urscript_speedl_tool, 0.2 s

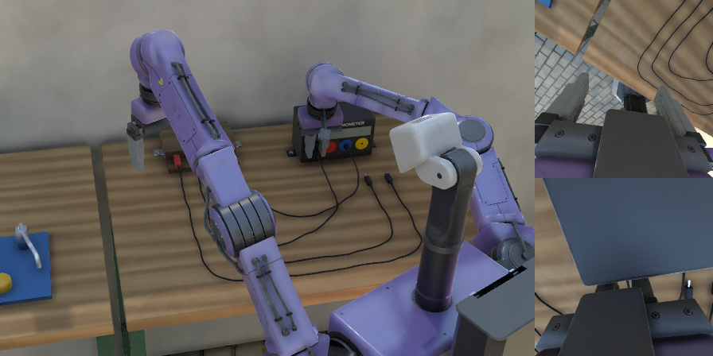R 144 1178 1730, -4 98 17, 97 0 23, 22. L -169 943 1359, 0 100 0, 80 0 61, 94. Base. Camera 1227, 2 59 81, 100 -3 0

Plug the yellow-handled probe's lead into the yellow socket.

speedl(in_tool([-0.007, 0.006, -0.023, 0.00, 0.00, 0.00]), a=5) # right
rq_move(196) # right
speedl(in_tool([0.000, 0.000, 0.000, 0.00, 0.00, 0.00]), a=5) # left
rq_move(0) # left
set_base([0.000, 0.000, 0.00])
